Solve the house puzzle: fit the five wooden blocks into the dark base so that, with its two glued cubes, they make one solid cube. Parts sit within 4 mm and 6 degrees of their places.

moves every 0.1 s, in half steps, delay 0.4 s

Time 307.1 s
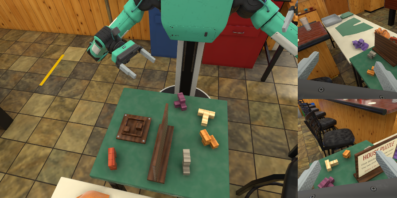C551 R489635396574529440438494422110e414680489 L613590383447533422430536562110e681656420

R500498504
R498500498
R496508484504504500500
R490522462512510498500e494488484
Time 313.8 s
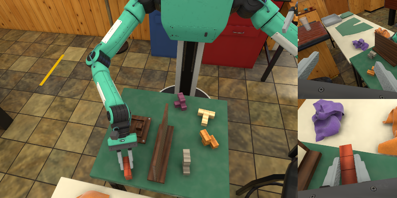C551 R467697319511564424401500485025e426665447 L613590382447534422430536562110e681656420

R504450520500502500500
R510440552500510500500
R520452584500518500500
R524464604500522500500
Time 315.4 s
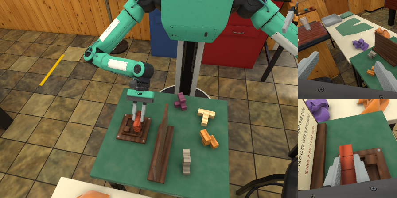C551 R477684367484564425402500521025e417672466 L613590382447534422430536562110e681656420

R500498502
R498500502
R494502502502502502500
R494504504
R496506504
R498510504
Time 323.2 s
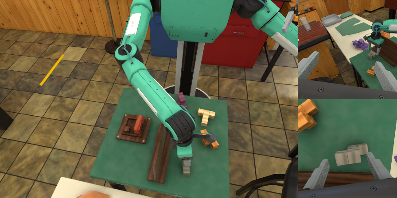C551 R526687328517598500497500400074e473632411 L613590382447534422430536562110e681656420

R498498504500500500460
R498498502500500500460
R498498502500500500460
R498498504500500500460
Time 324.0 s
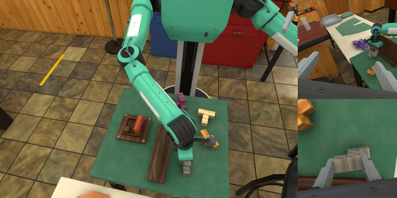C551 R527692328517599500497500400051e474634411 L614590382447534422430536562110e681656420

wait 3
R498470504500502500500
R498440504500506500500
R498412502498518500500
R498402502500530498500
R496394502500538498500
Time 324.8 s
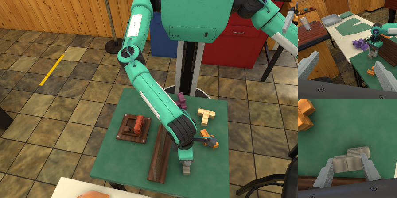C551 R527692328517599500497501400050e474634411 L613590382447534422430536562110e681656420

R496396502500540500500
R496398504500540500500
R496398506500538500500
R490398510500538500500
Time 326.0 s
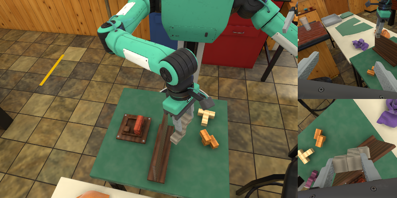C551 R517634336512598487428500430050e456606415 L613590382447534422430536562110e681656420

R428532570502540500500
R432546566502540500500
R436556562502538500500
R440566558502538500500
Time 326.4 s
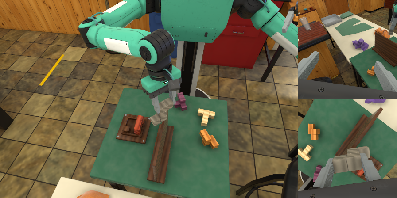C551 R502634350509598484412500453050e436608425 L613590382447534422430536562110e681656420

R446570552500540500500
R450576548500540500500
R452578546500538500500
R454580546502538500500
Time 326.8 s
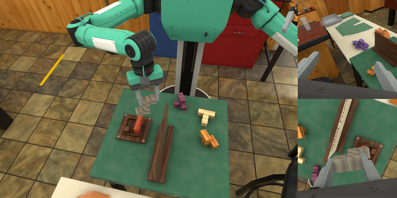C551 R488645363504598483402500480050e422615435 L613590382447534422430536562110e681656420

R460580542500536500500
R472572528500528500500
R486556516500516500500
R496530506
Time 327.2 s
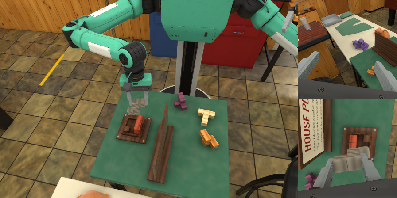C551 R478662372499598482400500508050e413623445 L613590382447534422430536562110e681656420

R500510504500502500500
hold
hold
hold
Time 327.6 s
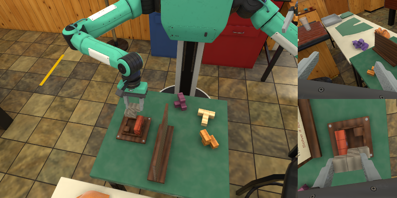C551 R474674375497598483402500522050e410628449 L613590382447534422430536562110e681656420

R500498500
R502502500
R504506502500498502500
R502508502
R500508502
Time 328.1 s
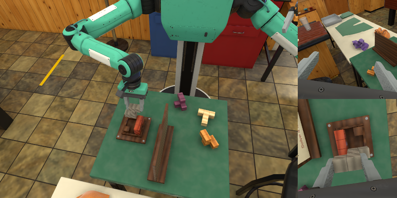C551 R475674376497598483402500522050e410629450 L613590382447534422430536562110e681656420

R498510502
R500510504
R500508502
R500508502
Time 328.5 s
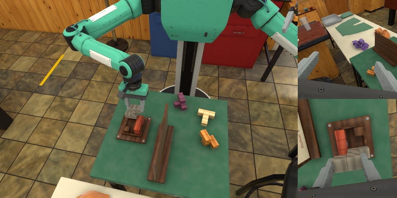C551 R475676375496598483402500521050e410630449 L613590382447534422430536562110e681656420

R498510502
R498510502
R500508502
R500508504
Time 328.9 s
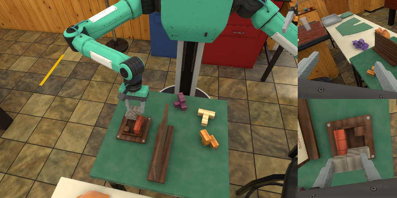C551 R475678375496598483402500521050e410631449 L613590382447534422430536562110e681656420

R500510504
R500510502
R500510502
R500508502
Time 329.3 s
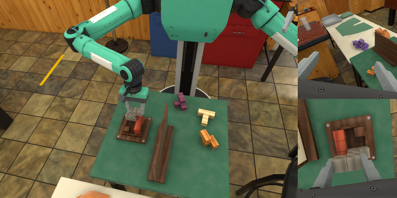C551 R475680375496598483402500521050e410632449 L613590382447534422430536562110e681656420

R498508502
R498510502
R498510502
R500510502
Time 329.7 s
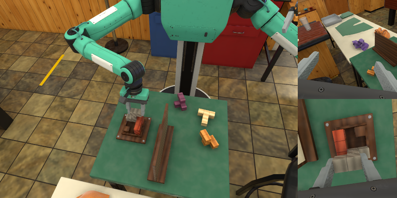C551 R475683375496598483402500521050e410633450 L613590382447534422430536562110e681656420

R500510502
R500510504
R500508502
R500508502
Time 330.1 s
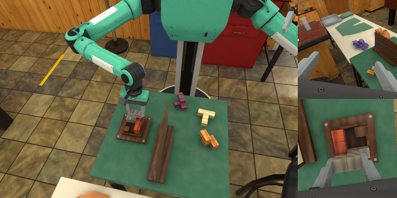C551 R475685375496598483402500521050e410634450 L613590382447534422430536562110e681656420

R500508502
R498506502
hold
hold
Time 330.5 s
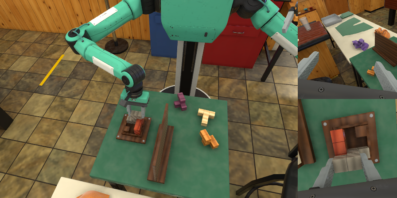C551 R475688375496598483402500521050e411635450 L613590382447534422430536562110e681656420

R498498502500500500511
hold
R500496502
hold
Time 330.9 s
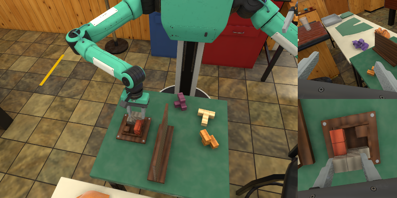C551 R475689375496598483402500521050e411635450 L613590382447534422430536562110e681656420

hold
hold
hold
hold
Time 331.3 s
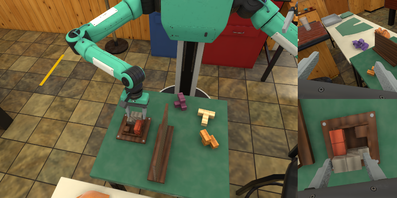C551 R475688375496598483402500521061e411635450 L613590382447534422430536562110e681656420

R500500500
hold
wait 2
R500472508
R506444516500498500486
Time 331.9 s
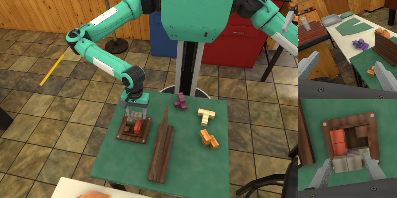C551 R475689375496598483402500521061e411635450 L613590382447534422430536562110e681656420

R530432530500494500500
R558440546500488500500
R578454554500484500500
R588470554500484500500
R596482546500484500500
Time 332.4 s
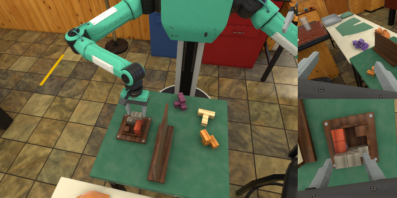C551 R476683376496598483402500521049e410633450 L613590382447534422430536562110e681656420

R602486534500484500500
R606490516502482498500e564492434
R608492500502482498500e576494430
R606494484500482500500
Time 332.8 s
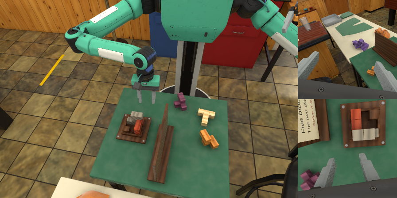C551 R493673387498598482400500510047e415630443 L613590382447534422430536562110e681656420

R604496472500484500500
R598500460500484500500
R592502450500484498500
R584506438498482498500
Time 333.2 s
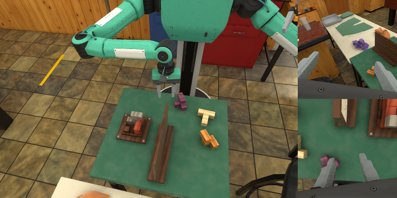C551 R512672390500598483400500499047e426629432 L613590382447534422430536562110e681656420

R574510426498482498500
R558514414498482500500
R544516406498484500500
R534524404498484498500
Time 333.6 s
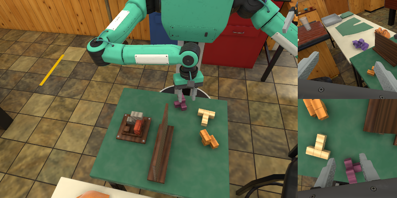C551 R533672382502599483401500487047e445629420 L614590382447534422430536562110e681656420

R530532410498484498500
R518542438498488498500
R506544468498494500500
R498530490
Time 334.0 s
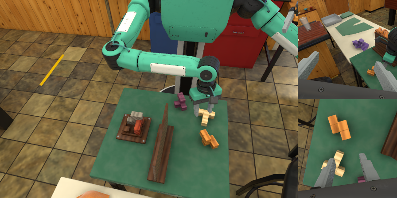C551 R548675362504599484404500473047e465629413 L614590382447534422430536562110e681656420

hold
hold
hold
R494522496
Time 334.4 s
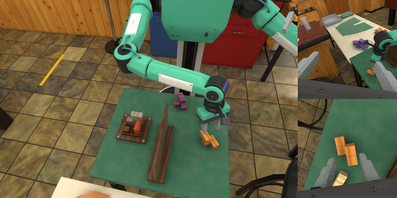C551 R552683351506599484406500466047e471632411 L614590382447534422430536562110e681656420

R490544492 L498498502
R492556490
R498552492
R502544496
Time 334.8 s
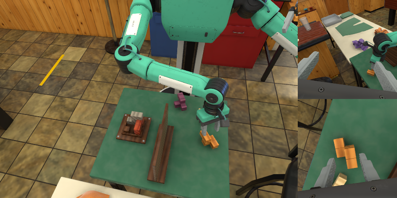C551 R552685350506598484406500466047e471633412 L613590382447534422430536562110e681656420

R502528498
R500514500
R498506502
hold
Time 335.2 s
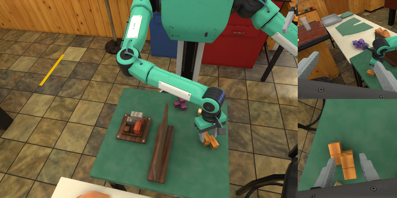C551 R551696348506599484406500466047e473639412 L613590381447534422430536562110e681656420

R498498502
R500498502500500498460
R500498502500500498460
R498498502500500500463
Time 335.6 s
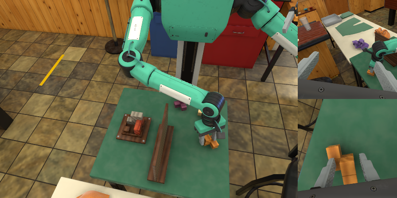C551 R551699348506599484406500466047e473640413 L613590382447534422430536562110e681656420

hold
hold
hold
hold
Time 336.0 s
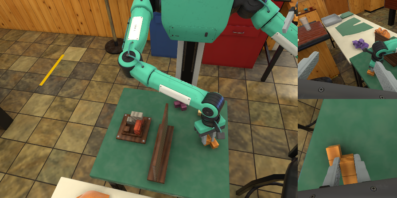C551 R551699348506598484406501466025e473640413 L613590382447534422430536562110e681656420

hold
R496470504
R492440504498502500500
R480414508498506500500
R468404512500510500500
R458398514502514500500
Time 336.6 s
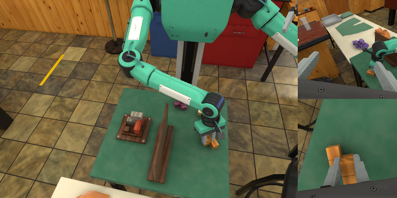C551 R551698348506599484406500466025e473639412 L613590381447534422430536562110e681656420

R456398514502514500500
R454400516500514500500
R450402516500514500500
R442408518500512500500
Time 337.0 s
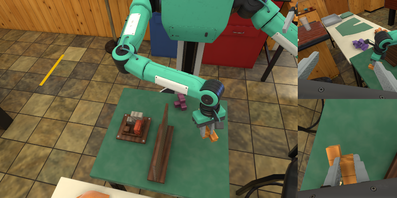C551 R546679349505598483404500473025e466630412 L613590382447534422430536562110e681656420

R434414520500512500500
R422424522500514500500
R414436524502514500500
R404454526502514500500
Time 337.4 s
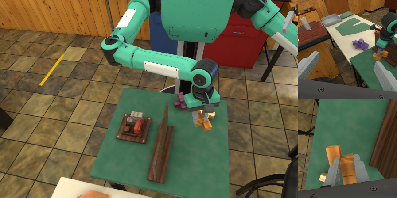C551 R536659352503598482402500482025e458620414 L614590382447534422430536562110e681656420

R400468528500514500500
R396484530500514500500
R394496532500514500500
R394510530500514500500
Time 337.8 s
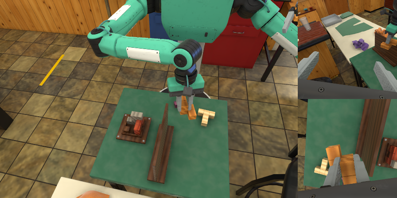C551 R518646356502598482400500492025e444614420 L613590382447534422430536562110e681656420

R396520530500512500500
R400534528502512500500
R406546526502514500500
R414560524500514500500
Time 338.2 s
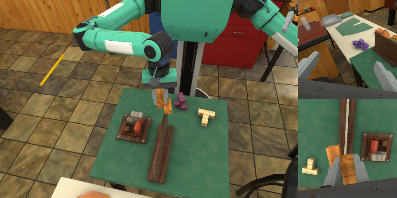C551 R499644361500598482400500501025e432614427 L613590382447534422430536562110e681656420

R422570522500514500500
R430578520500514500500
R438580518500512500500
R458572514500508500500
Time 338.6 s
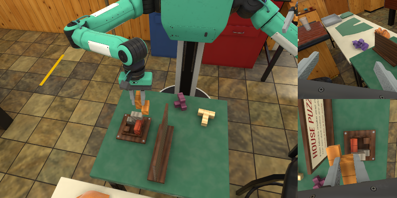C551 R479653366499598482401501510025e418619439 L613590382447534422430536562110e681656420

R480558508500506500500
R496532504
hold
R500498502
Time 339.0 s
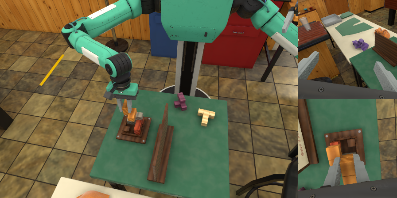C551 R465669369497598483402501519025e409627450 L613590382447534422430536562110e681656420

hold
hold
R500500502500500502500
R500504504
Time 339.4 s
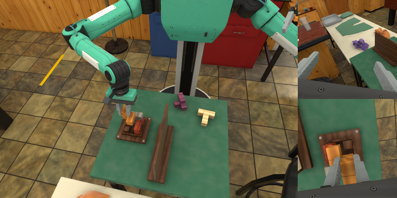C551 R464675369497598483402501521025e408630452 L613590382447534422430536562110e681656420

R500506504
R500508502500502500500
R500510502
R500510502
R500510502
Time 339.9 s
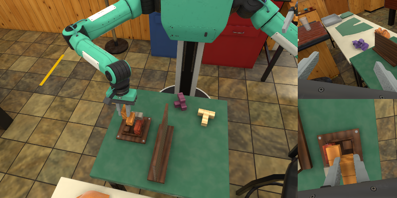C551 R464676370496598483402500521025e408631452 L613590382447534422430536562110e681656420

R500510502
R500510502
R500508502
R500510504
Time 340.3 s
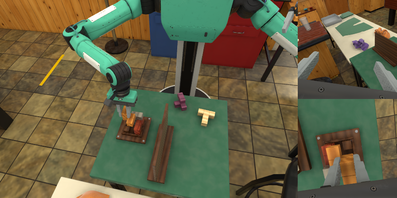C551 R464678369496598483402500522025e408632452 L613590382447534422430536562110e681656420

R500510504
R498510502
R498510502
R500510502
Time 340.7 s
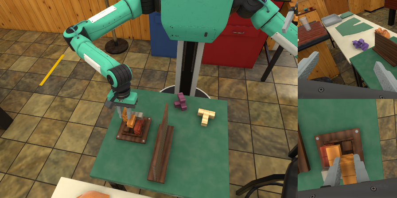C551 R464681369496598483402500522025e408633452 L613590382447534422430536562110e681656420

R500510502
R500508502
R500510502
R500510502
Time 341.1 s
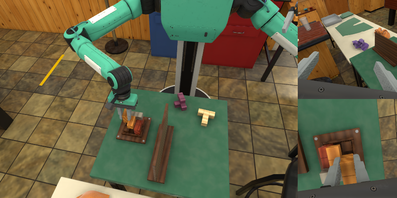C551 R464683370496598483402500522025e408634452 L613590382447534422430536562110e681656420

R500510502
R500510504
R500510504
R500510504
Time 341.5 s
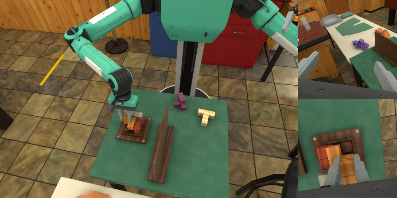C551 R464686370496598483402500522025e409635453 L613590382447534422430536562110e681656420

R498510502
R498510502
R500510502
R500508502
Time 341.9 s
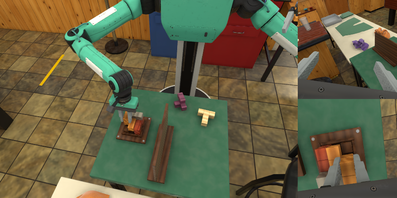C551 R464688370496598483402500522025e409636453 L613590382447534422430536562110e681656420

R500510502
R500510502
R500510502
R500510504
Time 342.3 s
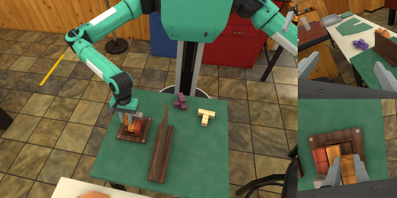C551 R464691370496598483402500522025e409637453 L613590382447534422430536562110e681656420

R500510504
R500510502
R500508502
R500508502
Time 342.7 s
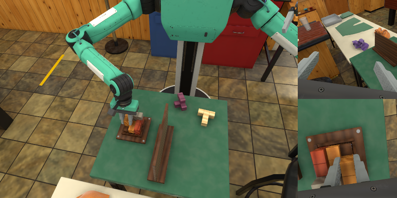C551 R464693370496598483402500522025e409638453 L613590382447534422430536562110e681656420

R498508502
hold
R500502502
hold
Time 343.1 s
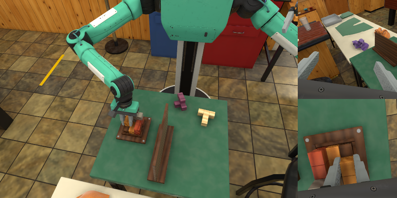C551 R464696370496598483402500522025e409639453 L613590382447534422430536562110e681656420

hold
R500502504500500500511
R498500504
hold
hold
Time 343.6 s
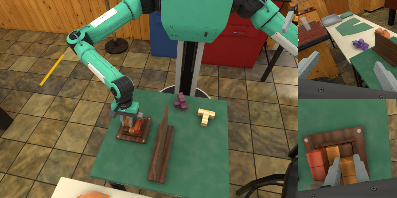C551 R464696370496598483402499522025e409639453 L613590382447534422430536562110e681656420

hold
R502470508
R504440512498498500512
R512414518496494500500
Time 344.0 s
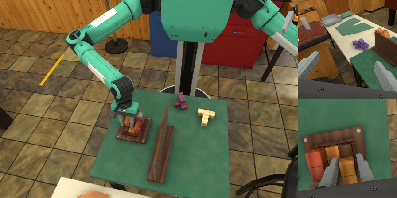C551 R463697370496598483402499522036e409639453 L613590382447534422430536562110e681656420

R524412524496488502500
R552434536494484502500
R580468550492484502500
R596490558492482500500
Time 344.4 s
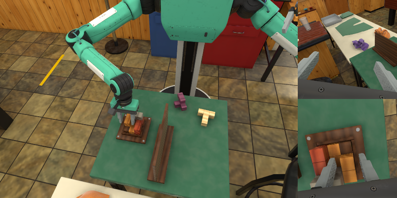C551 R464691371496598482402500521048e408637454 L613590381447534422430536562110e681656420

R600496558492482500500
R600498558494482500500e522502468
R598498558492484500500e530504462
R598498558492484498500
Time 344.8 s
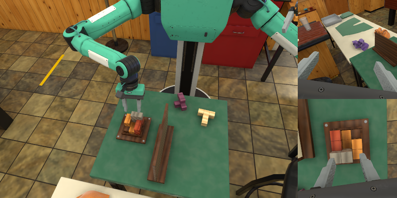C551 R476678379497597476401499510048e408634452 L613590382447534422430536562110e681656420

R598500560494482498500
R598500558494482498500
R598502558492482498500
R600506556492482498500
